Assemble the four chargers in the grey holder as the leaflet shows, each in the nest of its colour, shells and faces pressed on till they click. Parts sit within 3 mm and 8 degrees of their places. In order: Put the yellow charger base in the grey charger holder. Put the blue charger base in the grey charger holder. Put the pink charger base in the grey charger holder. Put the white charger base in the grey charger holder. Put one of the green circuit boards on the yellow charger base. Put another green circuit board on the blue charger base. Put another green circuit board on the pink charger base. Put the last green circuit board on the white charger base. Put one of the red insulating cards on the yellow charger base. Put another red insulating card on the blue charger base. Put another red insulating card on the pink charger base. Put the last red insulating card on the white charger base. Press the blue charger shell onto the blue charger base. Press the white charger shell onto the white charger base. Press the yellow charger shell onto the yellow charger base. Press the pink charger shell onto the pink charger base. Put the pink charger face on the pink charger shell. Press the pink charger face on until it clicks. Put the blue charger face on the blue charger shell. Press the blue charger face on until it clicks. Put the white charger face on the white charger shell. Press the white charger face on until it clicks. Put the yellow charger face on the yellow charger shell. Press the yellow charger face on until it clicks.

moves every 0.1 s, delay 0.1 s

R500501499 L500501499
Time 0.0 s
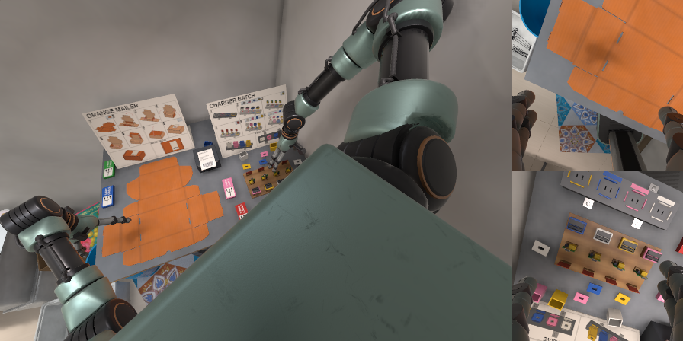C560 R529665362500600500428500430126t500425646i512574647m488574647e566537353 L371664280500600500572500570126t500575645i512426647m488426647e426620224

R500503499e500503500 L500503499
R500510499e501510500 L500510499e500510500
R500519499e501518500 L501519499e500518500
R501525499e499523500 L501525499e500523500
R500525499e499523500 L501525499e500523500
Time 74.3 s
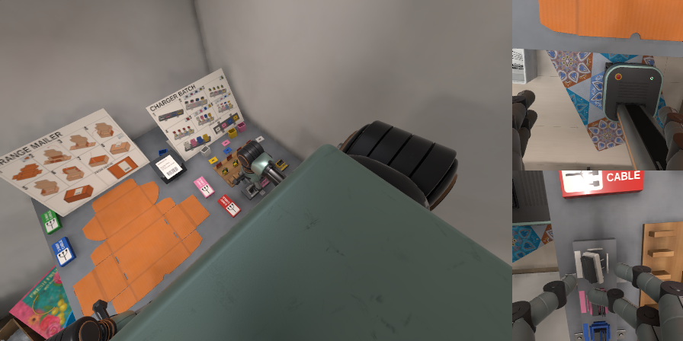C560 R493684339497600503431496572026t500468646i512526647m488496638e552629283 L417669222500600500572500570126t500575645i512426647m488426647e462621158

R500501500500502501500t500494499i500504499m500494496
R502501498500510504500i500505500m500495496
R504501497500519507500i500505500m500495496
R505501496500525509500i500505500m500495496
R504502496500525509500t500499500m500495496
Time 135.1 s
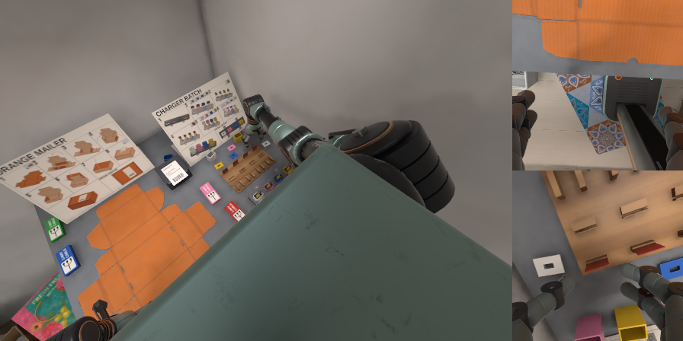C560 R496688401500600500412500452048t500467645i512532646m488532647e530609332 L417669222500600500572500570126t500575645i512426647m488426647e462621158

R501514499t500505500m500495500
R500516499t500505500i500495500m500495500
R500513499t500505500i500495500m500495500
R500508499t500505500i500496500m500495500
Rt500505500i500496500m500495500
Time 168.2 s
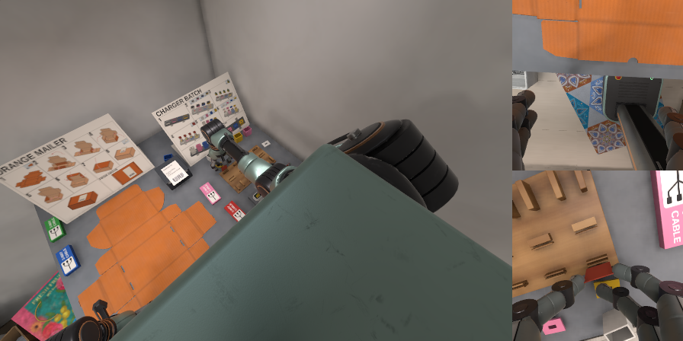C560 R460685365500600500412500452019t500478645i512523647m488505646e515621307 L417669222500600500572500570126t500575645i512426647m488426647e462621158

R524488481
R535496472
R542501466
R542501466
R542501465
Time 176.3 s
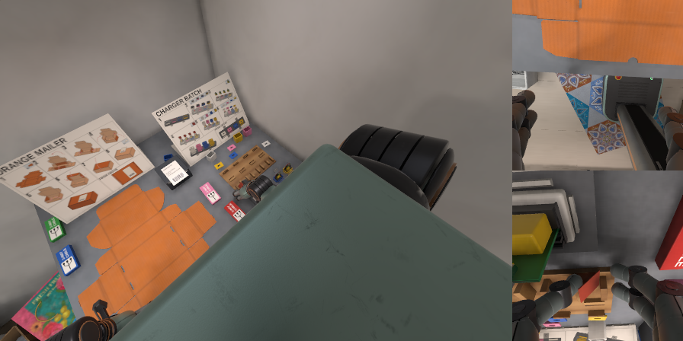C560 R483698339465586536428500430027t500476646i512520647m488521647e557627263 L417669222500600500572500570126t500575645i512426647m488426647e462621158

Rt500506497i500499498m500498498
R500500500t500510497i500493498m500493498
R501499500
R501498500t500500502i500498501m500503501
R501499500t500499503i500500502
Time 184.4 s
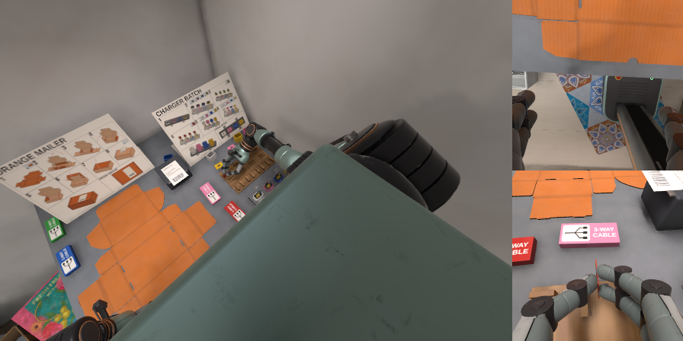C560 R465689357442569456435494576000t500493645i512507646m488507646e537620318 L417669222500600500572500570126t500575645i512426647m488426647e462621158

R493500518
R495500514
R497501508
hold
hold
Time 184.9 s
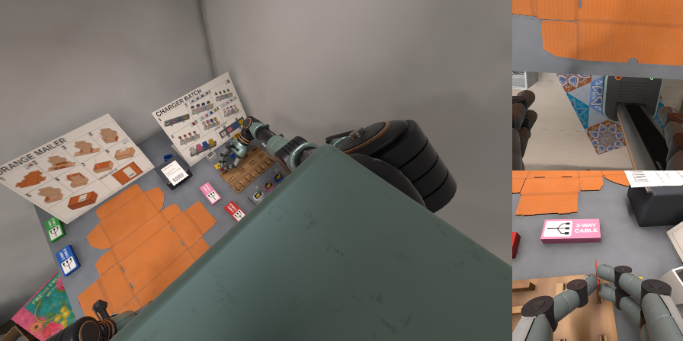C560 R462689364442569456435494576000t500493645i512507646m488507646e528613327 L417669222500600500572500570126t500575645i512426647m488426647e462621158

hold
R500502500
R500504501500500499500
R500505501
R500506501499500499500
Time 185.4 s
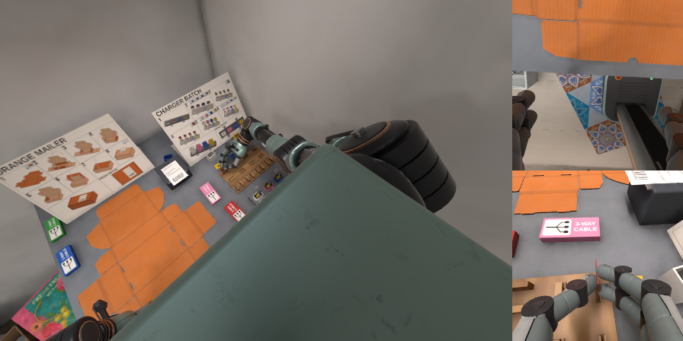C560 R462690365443569456435495576000t500493645i512507646m488507646e526612328 L417669222500600500572500570126t500575645i512426647m488426647e462621158

R500507500
R500507500
R500508500
R500507501
R500507501
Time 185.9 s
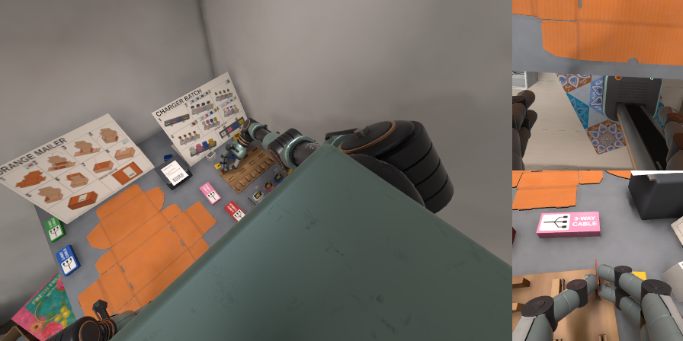C560 R462693365443569456435496576000t500493645i512507646m488507646e523609330 L417669222500600500572500570126t500575645i512426647m488426647e462621158

R500507499
R500505499e488486509
Re493491506
R500501500
hold
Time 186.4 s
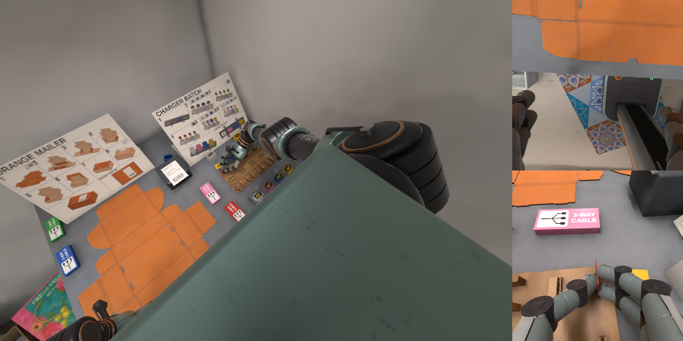C560 R462695365443569455435496576000t500493645i512507646m488507646e517603335 L417669222500600500572500570126t500575645i512426647m488426647e462621158

hold
Rt500504498i500497499m500498500
Rt500501500i500499500m500499500
Rt500499500i500501500m500501500
Rt500498500i500502500m500502500
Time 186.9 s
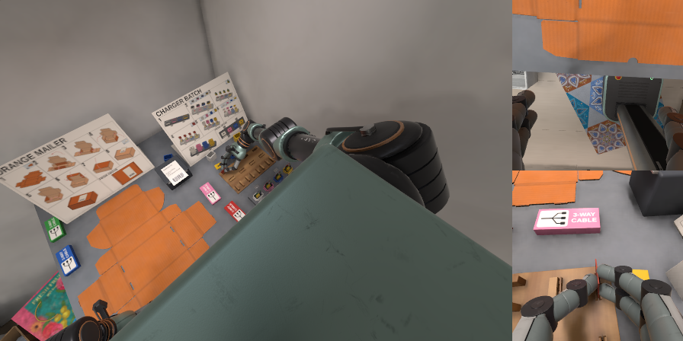C560 R462695365443569456435496576000t500492646i512508647m488508646e517603335 L417669222500600500572500570126t500575645i512426647m488426647e462621158

Rt500497500i500504500m500504500
Rt500495500i500505500m500505500
Rt500487500i500513500m500513500
Rt500480500i500520500m500520500
Rt500481500i500518500m500518500
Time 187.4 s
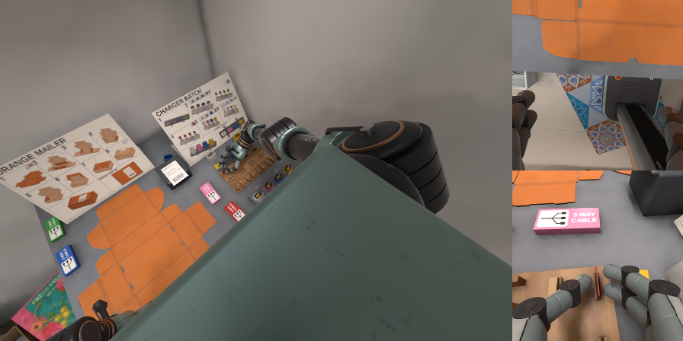C560 R462695365443569456435496576024t500479646i512520647m488520646e517603335 L417669222500600500572500570126t500575645i512426647m488426647e462621158

hold
hold
hold
hold
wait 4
R501500500e506507495
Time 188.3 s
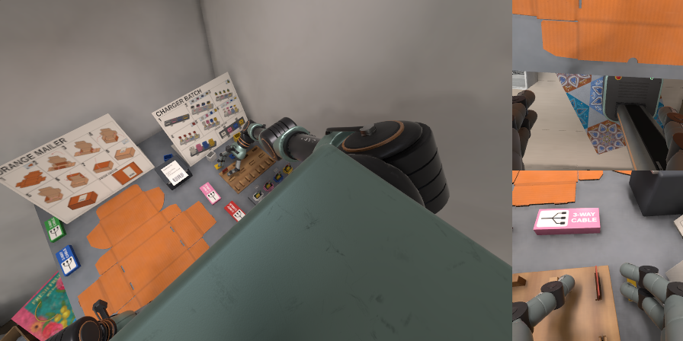C560 R462695365443569456435496576048t500467646i512532647m488532646e517603335 L417669222500600500572500570126t500575645i512426647m488426647e462621158

R501497500e513515489
R501492499e519521485
R500487499e521520484
R500482499
R500480499500500501500
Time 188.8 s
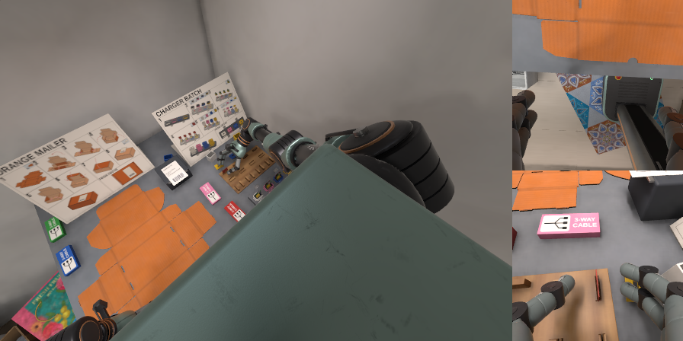C560 R462691365444570456435496576048t500467646i512532647m488532646e524610330 L417670222500600500572500570126t500575645i512426647m488426647e462621158

R500487499
hold
hold
R500501500501498500500
R499501500508488498500
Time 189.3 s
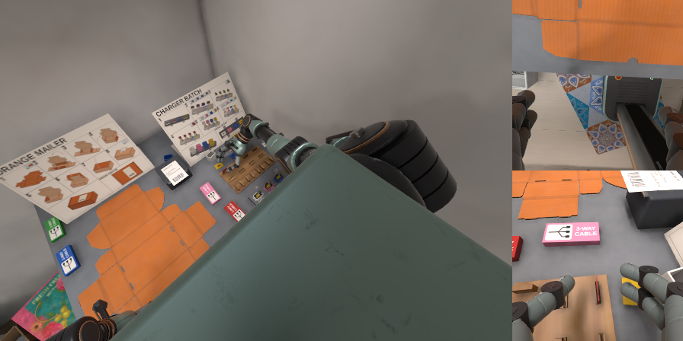C560 R462686365443569456435495576048t500467646i512532647m488532646e528613327 L417669222500600500572500570126t500575645i512426647m488426647e462621158

R498500500515477496500
R497500500519471495500
R497501500520471495500
R497501500520470495500
R497501499520470495500
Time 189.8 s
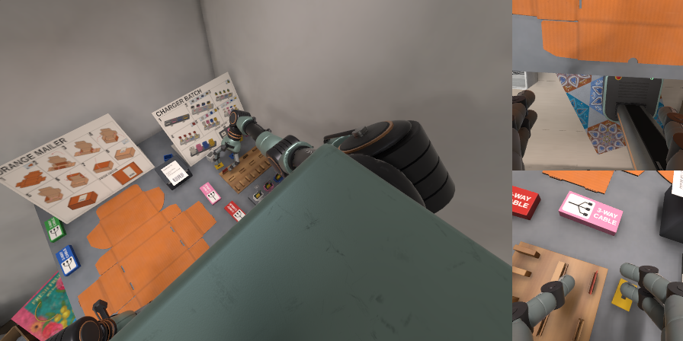C560 R461686365467585458409484539048t500467646i512532647m488532646e522612327 L417670222500600500572500570126t500575645i512426647m488426647e462621158

R497501499520471495500
R498502498520471495500
R497502498520470495500
R497502498520470495500
R498501498519471495500
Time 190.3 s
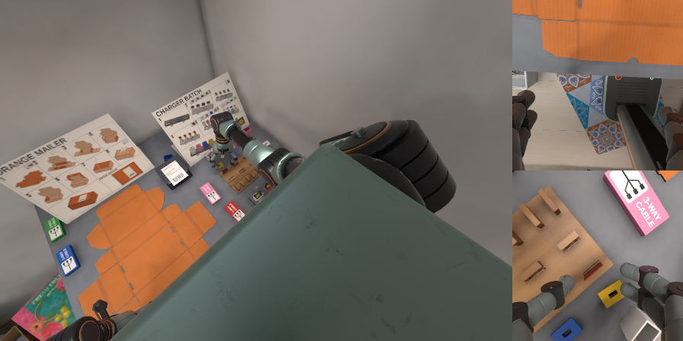C560 R460687366491598480402488482048t500467646i512532647m488532646e516616318 L417670222500600500572500570126t500575645i512426647m488426647e462621158

R499502498518473495500
R500501498512483497500
R500501499505493499500
hold
hold
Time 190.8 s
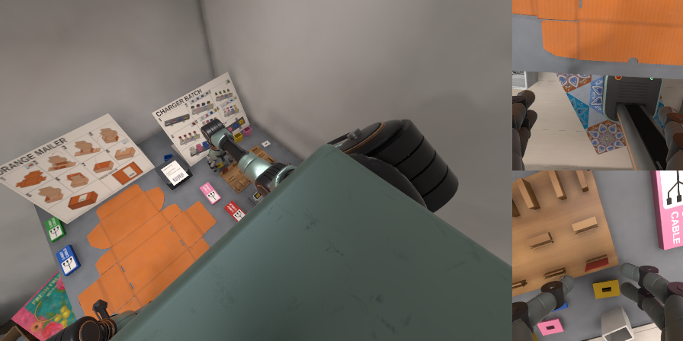C560 R460687366500600500413500451048t500467646i512532647m488532646e514620309 L417670222500600500572500570126t500575645i512426647m488426647e462621158

R501509499500500500500t500505500i500496500m500496500
R501516499500499500500i500495500m500495500
R500517499t500505500i500495500
R500513500t500506500i500495500m500495500
Rt500506500i500495500m500495500
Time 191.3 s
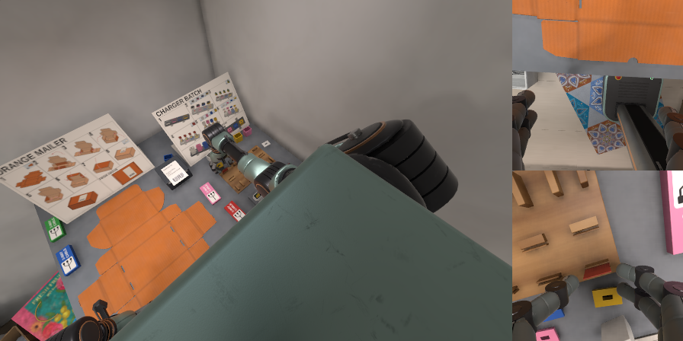C560 R460693366500600500413500450038t500472646i512527647m488528646e513620309 L417670222500600500572500570126t500575645i512426647m488426647e462621158

Rt500506500i500495500
Rt500506500i500495500m500496500
R501501499t500506500i500495500m500496500
Rt500500499i500500499m500496501
Rt500499499i500500499m500496500
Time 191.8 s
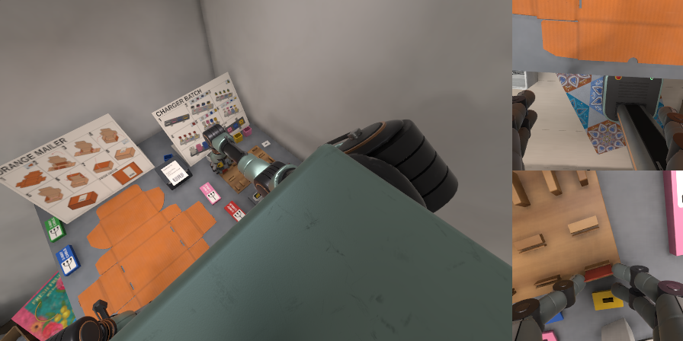C560 R460694366500600500413500451026t500479646i512523647m488521646e513620309 L417670222500600500572500570126t500575645i512426647m488426647e462621158

Rm500495500
Rm500494500
Rm500495500
Rm500495500
Rm500494500
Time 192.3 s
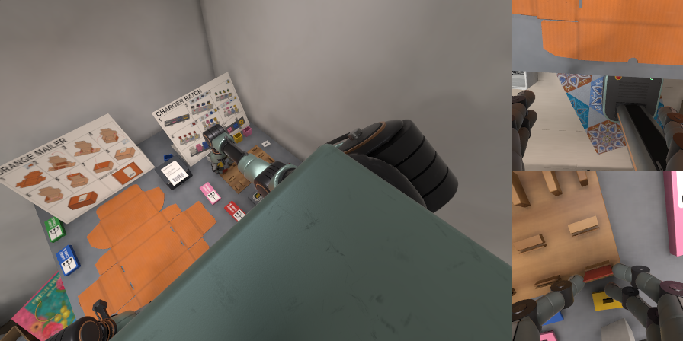C560 R460694366500600500413500451025t500477645i512524646m488514647e513620309 L417670222500600500572500570126t500575645i512426647m488426647e462621158

Rm500495500
Rm500494500
Rm500494500
Rt500501500m500499499
hold
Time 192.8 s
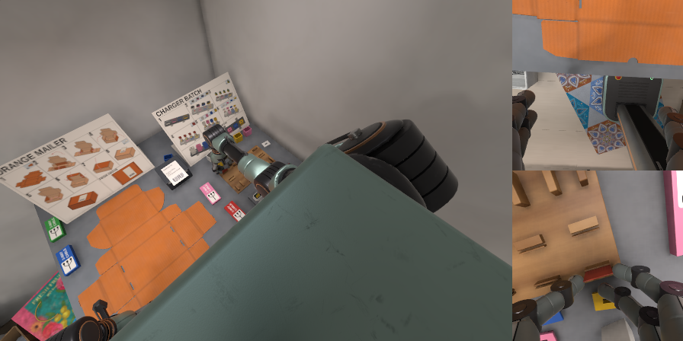C560 R460694366500600500413500451021t500477645i512524646m488506646e513620309 L417670222500600500572500570126t500575645i512426647m488426647e462621158

Rt500502500i500499500m500501500
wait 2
Rt500501500i500498500
R500500500500501500500
R500499500
R500497500500501500500
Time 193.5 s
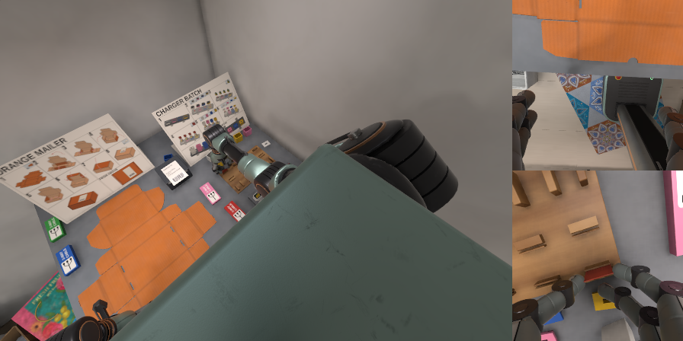C560 R460694366500600500413500451020t500478646i512524647m488507647e513620309 L417670222500600500572500570126t500575645i512426647m488426647e462621158

R500495499
R501494499
R501492499
R501489500
R500487500
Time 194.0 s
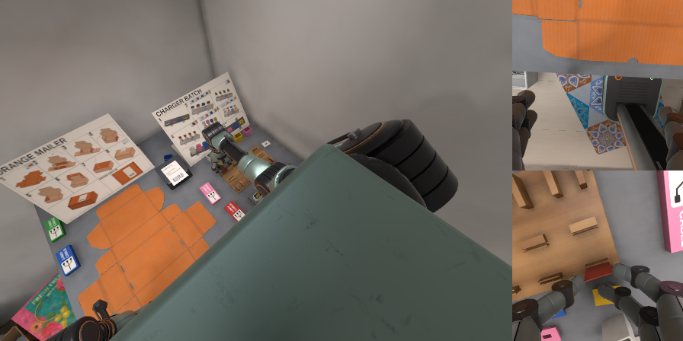C560 R460691366500600500412500452020t500478646i512523647m488507647e514620309 L417670222500600500572500570126t500575645i512426647m488426647e462621158

R501484499
R506482495
R512482490
R524488481
R535496473
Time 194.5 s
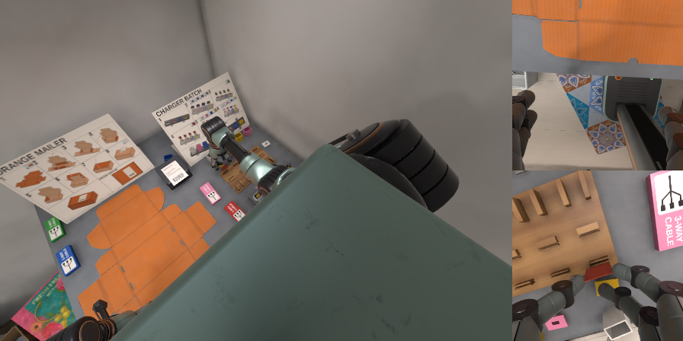C560 R462682364500600500412500452020t500478646i512523647m488507647e517622306 L417670222500600500572500570126t500575645i512426647m488426647e462621158

R541501467
R542501466
R543501466
R542501466
R540502467
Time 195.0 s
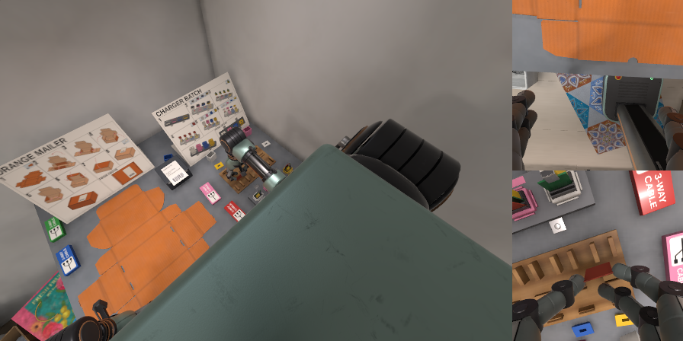C560 R482681348500600500412500452020t500478646i512523647m488507647e537629292 L417670222500600500572500570126t500575645i512426647m488426647e462621158

R539503468
R531506476
R521509483
R510508492
hold
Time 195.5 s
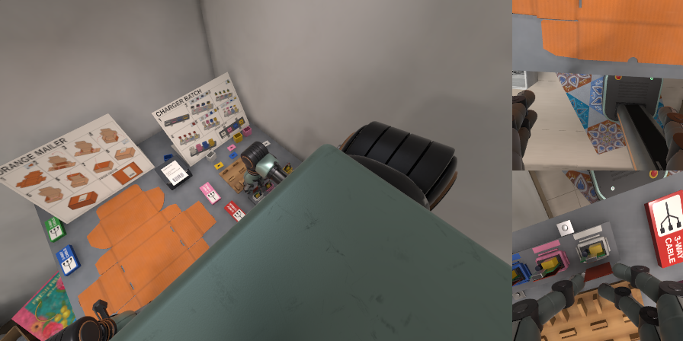C560 R499682335500600500412500452020t500478646i512523647m488507647e557628281 L417669222500600500572500570126t500575645i512426647m488426647e462621158

hold
hold
R501503501499501500500
R501505502497501500500
R500506502
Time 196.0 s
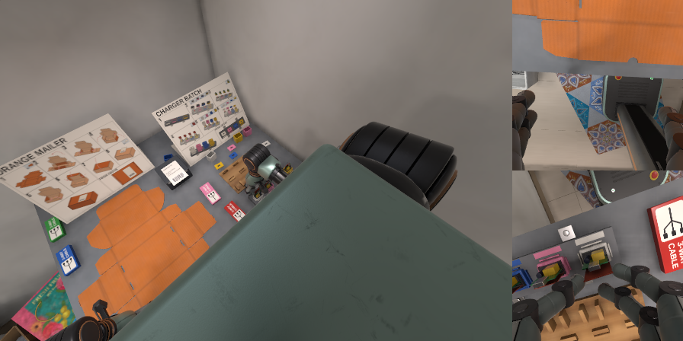C560 R500683334500600499412500452020t500478646i512523647m488507647e558628281 L417670222500600500572500570126t500575645i512426647m488426647e462621158

R500507501
R500508500
R500507499
hold
R500502500
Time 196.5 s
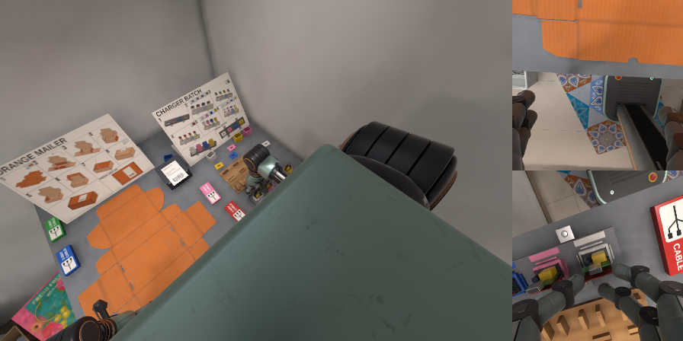C560 R500687334500600497412499453020t500478646i512523647m488507647e557628282 L417670222500600500572500570126t500575645i512426647m488426647e462621158

hold
hold
hold
R501503500
R501506500
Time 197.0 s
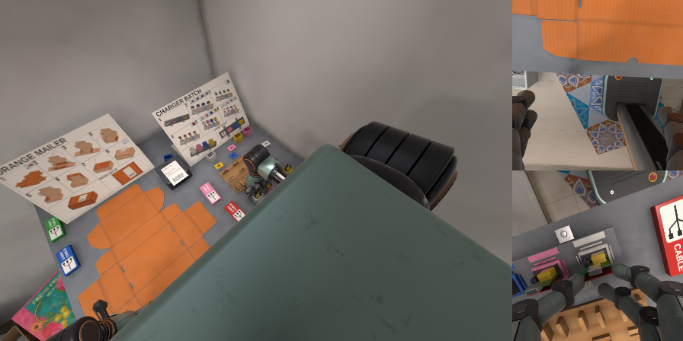C560 R500687335500600497412499453020t500478646i512523647m488507647e557628282 L417669222500600500572500570126t500575645i512426647m488426647e462621158

R500507500
R500505500500501500500
R500503499
hold
hold
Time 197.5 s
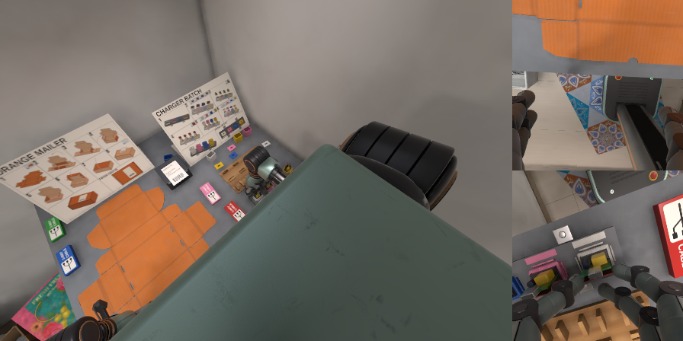C560 R500689334500600497412499453020t500478646i512523647m488507647e557628282 L417669222500600500572500570126t500575645i512426647m488426647e462621158

hold
R500500500i500499500
Rt500499500i500501500
Rt500498500i500502500m500502500
Rt500497500i500503500m500504500
Rt500496500i500504500m500506500
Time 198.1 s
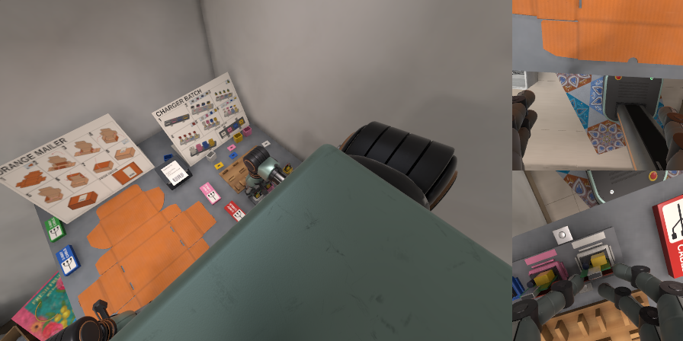C560 R500689334500600497412499453022t500477646i512524647m488508647e557628282 L417670222500600500572500570126t500575645i512426647m488426647e462621158

R501498500t500488500i500512500m500521500
R501489500t500487500i500513500m500525500
R500480499502500500500t500492500i500508500m500520500
R500477498513500503500i500501500
R500479497523500505500
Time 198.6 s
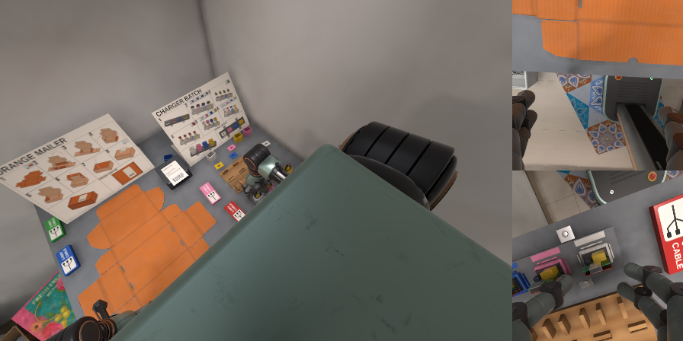C560 R500683334500600500412500453054t500464646i512537647m488533647e559628279 L417669222500600500572500570126t500575645i512426647m488426647e462621158

R501486497519500504500
R501494498
R500500501
hold
hold
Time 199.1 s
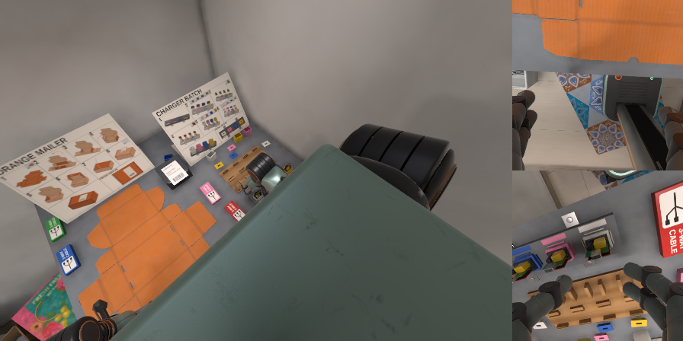C560 R500678335495598521412505454054t500464646i512535647m488535647e561627269 L417670222500600500572500570126t500575645i512426647m488426647e462621158

hold
B500499503
B501497511
B503494523
B504491536
